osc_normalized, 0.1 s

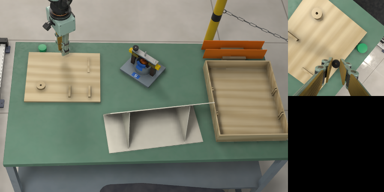R 784 231 77, 0 0 -100, -3 100 0, 25. Base. Camera 249 -1007 1740, 37 42 -83, 84 -53 10

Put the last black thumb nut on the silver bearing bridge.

[0.041, -0.037, 0.042, -0.001, 0.002, 0.070, 0.84, 0.000, 0.000, 0.000]
